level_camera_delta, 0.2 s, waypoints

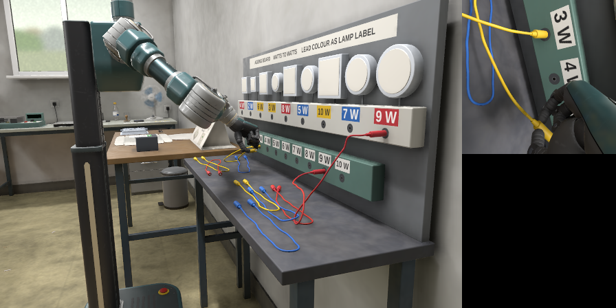R 72 222 1237, 29 88 -38, 73 5 68, 1, tips 18 36 106, 18 58 108, 7 45 62, -10 43 56, -22 42 50. Base. Camera 1085, 0 18 98, 100 3 0

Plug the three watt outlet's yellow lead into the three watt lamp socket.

R502483501495483500499t501507497i502492496m500500500r500500500l500500500 B500500500
